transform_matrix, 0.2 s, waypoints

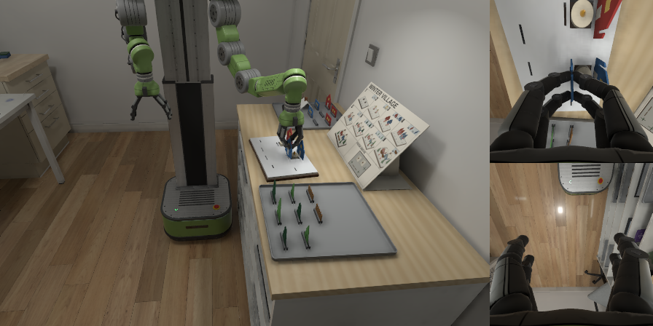R 368 -125 1006, 0 0 -100, 0 100 0, 126, tips 18 -74 147, 18 74 147, -18 74 147, -18 -74 147. L 533 428 944, 0 4 -100, -9 100 4, 0, tips 19 7 146, 18 -6 146, -18 -5 146, -18 7 146. Base. Camera 1489 129 1524, -82 10 -57, 11 99 3
right matrix: -1.000 0.000 -0.002 0.368 0.000 1.000 -0.001 -0.125 0.002 -0.001 -1.000 1.006; gripper: 0.126; thumb: 0.018 -0.074 0.147; index: 0.018 0.074 0.147; middle: -0.018 0.074 0.147; ring: -0.018 -0.074 0.147
left matrix: -0.996 -0.086 -0.002 0.533 -0.086 0.996 0.038 0.428 -0.001 0.038 -0.999 0.944; gripper: 0.000; thumb: 0.019 0.007 0.146; index: 0.018 -0.006 0.146; middle: -0.018 -0.005 0.146; ring: -0.018 0.007 0.146
base: 0.000 0.000 0.000

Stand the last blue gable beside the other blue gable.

right matrix: -1.000 0.000 -0.001 0.368 0.000 1.000 0.000 -0.125 0.001 0.000 -1.000 1.006
left matrix: -0.997 -0.078 -0.007 0.533 -0.079 0.996 0.041 0.428 0.003 0.041 -0.999 0.938; thumb: 0.019 -0.017 0.132; index: 0.018 0.027 0.124; middle: -0.018 0.030 0.122; ring: -0.018 -0.026 0.123
base: 0.000 0.000 0.001
